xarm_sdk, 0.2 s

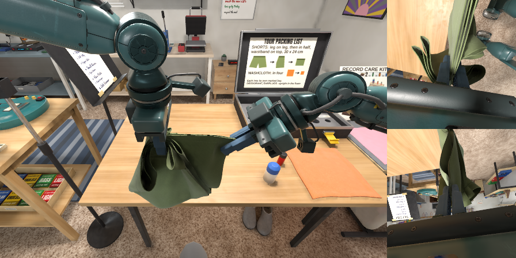R 384 -72 1091, 6 75 -66, -100 1 -8, 5. L 381 69 1094, 8 0 -100, -100 0 -8, 8. Base. Head 0 38. Camera 117 1 1349, 79 0 -62, 0 -100 0
right.set_servo_cartesian([383.7, -72.5, 1090.5, -173.0, 48.2, -85.4])
right.set_gripper_position(35)
left.set_servo_cartesian([381.1, 69.1, 1093.6, -175.5, -0.2, -89.9])
left.set_gripper_position(64)
base.move(0.0, 0.0, 0.0)
head.move(0.0, 38.0)

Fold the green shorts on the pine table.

right.set_servo_cartesian([378.1, -74.9, 1091.6, -173.0, 48.2, -85.3])
right.set_gripper_position(46)
left.set_servo_cartesian([376.0, 67.2, 1094.8, -175.4, -0.2, -89.8])
left.set_gripper_position(32)
base.move(5.0, 2.5, 0.0)
head.move(0.1, 37.9)
